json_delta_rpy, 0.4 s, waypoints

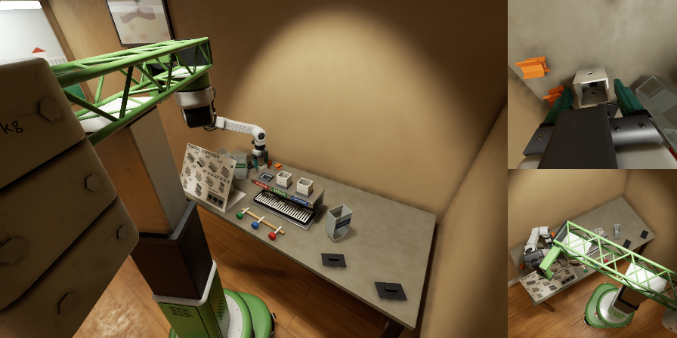R 777 -169 63, 0 0 -100, -74 67 0, 78. Base. Camera -498 -367 890, 82 16 -55, 14 -99 -8

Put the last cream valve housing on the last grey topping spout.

{"arm": {"position": {"x": 0.5, "y": -0.3, "z": -7.5}, "rotation": {"roll": -0.1, "pitch": -0.5, "yaw": 0.6}, "grip": 0.52}}
